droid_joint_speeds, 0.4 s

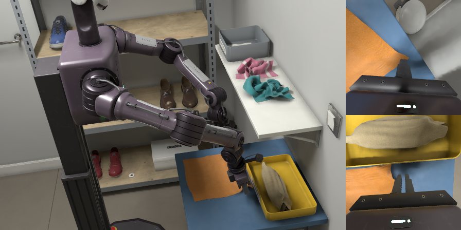R joints 80 33 -123 78 -41 -12 -44, 552 -212 40, 25 0 -97, 0 -100 0, 9. L joints 68 14 -106 64 -49 -25 95, 568 61 31, 32 1 -95, 63 74 22, 0. Torso joints 858. Base. Camera 240 -1318 1207, 5 82 -57, 99 -12 -9

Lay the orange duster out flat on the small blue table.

[0.10, 0.09, 0.00, 0.50, -0.22, -0.19, 0.31, 0.79, -0.05, -0.09, 0.19, -0.08, -0.18, -0.06, 0.35, 0.78, -0.001, 0.000, 0.000, 0.000]
